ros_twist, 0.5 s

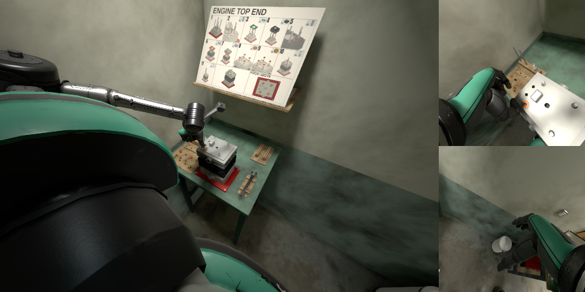R 378 -440 493, 0 0 -100, 100 0 0, 96, tips 15 -12 123, 21 106 124, 4 106 125, -13 107 122, -28 104 102. L 329 427 209, 13 -8 -99, -20 -98 6, 14, tips 17 -26 106, 17 -68 108, 6 -43 74, -10 -40 66, -21 -39 59. Base. Head 43 45. Camera 63 56 641, 51 48 -71, 68 -73 -1

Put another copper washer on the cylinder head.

right_twist: {linear: {x: 0.000, y: 0.000, z: 0.000}, angular: {x: 0.00, y: 0.00, z: 0.00}}
right_gripper: {position: 0.096}
right_thumb: {thumb_x: 0.000, thumb_y: 0.000, thumb_z: 0.000}
right_index: {index_x: 0.000, index_y: 0.000, index_z: 0.000}
right_middle: {middle_x: 0.000, middle_y: 0.000, middle_z: 0.000}
right_ring: {ring_x: 0.000, ring_y: 0.000, ring_z: 0.000}
right_little: {little_x: 0.000, little_y: 0.000, little_z: 0.000}
left_twist: {linear: {x: -0.029, y: 0.057, z: -0.040}, angular: {x: 0.08, y: -0.02, z: -0.60}}
left_gripper: {position: 0.014}
left_thumb: {thumb_x: 0.000, thumb_y: 0.000, thumb_z: 0.000}
left_index: {index_x: 0.000, index_y: 0.000, index_z: 0.000}
left_middle: {middle_x: 0.000, middle_y: 0.000, middle_z: 0.000}
left_ring: {ring_x: 0.000, ring_y: 0.000, ring_z: 0.000}
left_little: {little_x: 0.000, little_y: 0.000, little_z: 0.000}
cmd_vel: {linear: {x: 0.000, y: 0.000}, angular: {z: 0.000}}
head: {pan: 0.00, tilt: 0.00}
